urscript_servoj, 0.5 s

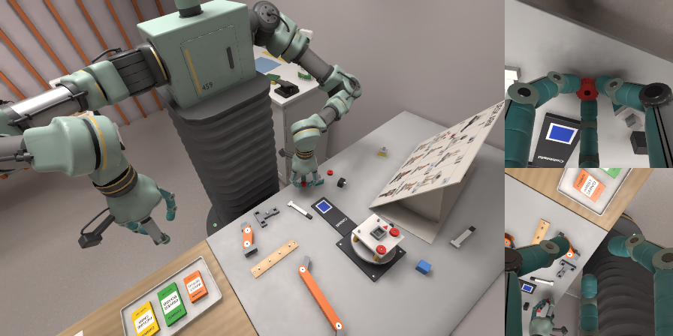R joints 105 67 -100 121 -119 110 18, 397 -336 314, 0 0 -100, -100 0 0, 44, tips 0 -30 146, 26 15 146, -26 15 146. L joints 41 35 -75 120 86 -116 76, 340 134 37, 1 0 -100, -77 64 -1, 17, tips 0 16 146, 16 -9 146, -14 -8 146. Torso joints 440. Base. Camera 742 -256 725, -63 30 -72, 55 82 -14
servoj([1.8405, 1.1718, -1.7422, 2.1189, -2.0682, 1.9241, 0.3200]) # right
rq_move(176) # right
set_thumb([0.000, -0.030, 0.146]) # right
set_index([0.026, 0.015, 0.146]) # right
set_middle([-0.026, 0.015, 0.146]) # right
servoj([0.7113, 0.6127, -1.3128, 2.0906, 1.5081, -2.0266, 1.3277]) # left
rq_move(225) # left
set_thumb([0.000, 0.016, 0.146]) # left
set_index([0.016, -0.009, 0.146]) # left
set_middle([-0.014, -0.008, 0.146]) # left
set_torso([0.440])
set_base([0.000, 0.000, 0.0000])

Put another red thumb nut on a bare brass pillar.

servoj([1.8394, 1.1726, -1.7422, 2.1205, -2.0689, 1.9228, 0.3216]) # right
set_thumb([0.000, -0.031, 0.146]) # right
servoj([0.9701, 0.4773, -1.2528, 1.7793, 1.7550, -2.0710, 2.0160]) # left
rq_move(252) # left
set_thumb([0.000, 0.011, 0.144]) # left
set_index([0.009, -0.005, 0.143]) # left
set_middle([-0.006, -0.005, 0.143]) # left
set_base([0.000, 0.000, 0.0002])
